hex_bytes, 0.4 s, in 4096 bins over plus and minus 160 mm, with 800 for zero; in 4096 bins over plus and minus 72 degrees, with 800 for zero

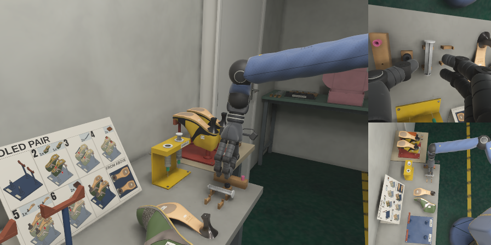R 161 432 869, -14 96 -24, -50 -28 -82, 42, tips 0 -33 176, 15 32 178, -15 31 178. Base. Camera 1380, 1 28 96, 100 -2 0

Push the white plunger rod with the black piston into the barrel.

7EB7F791E800800800CEE8008548008007B58018007A3801800800800
